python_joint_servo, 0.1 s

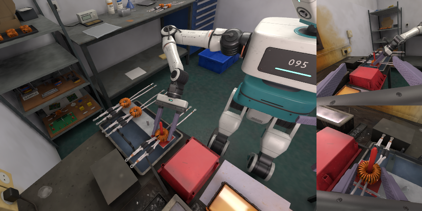R joints 54 88 -69 133 -142 43 57, 493 -320 69, 75 13 -64, 17 -99 0, 60. L joints 11 27 9 135 -83 71 -29, 388 82 251, 32 -95 -7, -95 -32 1, 128. Torso joints 202. Camera 759 -81 616, -52 -47 -71, -60 80 -9
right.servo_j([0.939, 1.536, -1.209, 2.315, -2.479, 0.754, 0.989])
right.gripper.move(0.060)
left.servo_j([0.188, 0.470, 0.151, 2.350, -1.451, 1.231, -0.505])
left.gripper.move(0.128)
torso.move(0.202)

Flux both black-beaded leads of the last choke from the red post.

right.servo_j([0.949, 1.541, -1.199, 2.320, -2.454, 0.763, 0.975])
right.gripper.move(0.050)
